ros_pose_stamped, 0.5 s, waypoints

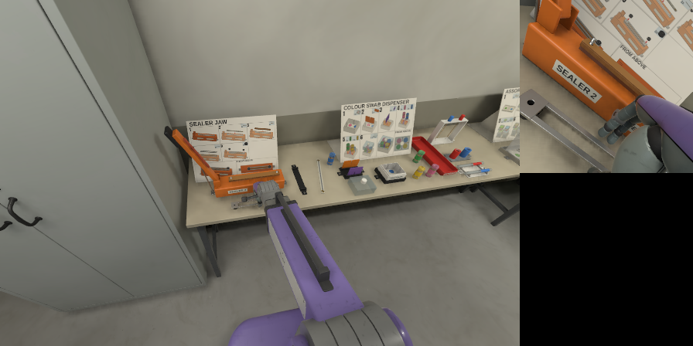R 636 57 32, 0 1 -100, 100 0 0, 38, tips 15 20 122, 24 73 123, 7 74 123, -8 28 66, -17 31 57. Base. Head -10 47. Camera 34 157 867, 67 -12 -73, -17 -98 0
pose: {position: {x: 0.6364, y: 0.0574, z: 0.0321}, orientation: {x: -0.707, y: -0.707, z: -0.005, w: 0.005}}
gripper: {position: 0.0382}
thumb: {thumb_x: 0.0149, thumb_y: 0.0203, thumb_z: 0.1220}
index: {index_x: 0.0239, index_y: 0.0735, index_z: 0.1232}
middle: {middle_x: 0.0067, middle_y: 0.0735, middle_z: 0.1230}
ring: {ring_x: -0.0082, ring_y: 0.0283, ring_z: 0.0660}
little: {little_x: -0.0169, little_y: 0.0310, little_z: 0.0572}
base: {forward: 0.0000, left: 0.0000, turn_left: 0.000}
head: {pan: -0.175, tilt: 0.822}

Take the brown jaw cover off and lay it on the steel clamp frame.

pose: {position: {x: 0.6549, y: 0.0580, z: 0.1234}, orientation: {x: -0.707, y: -0.707, z: -0.004, w: 0.005}}
gripper: {position: 0.0388}
thumb: {thumb_x: 0.0149, thumb_y: 0.0213, thumb_z: 0.1220}
index: {index_x: 0.0239, index_y: 0.0746, index_z: 0.1232}
middle: {middle_x: 0.0067, middle_y: 0.0738, middle_z: 0.1230}
ring: {ring_x: -0.0081, ring_y: 0.0303, ring_z: 0.0749}
little: {little_x: -0.0171, little_y: 0.0307, little_z: 0.0655}
base: {forward: 0.0001, left: 0.0004, turn_left: 0.000}
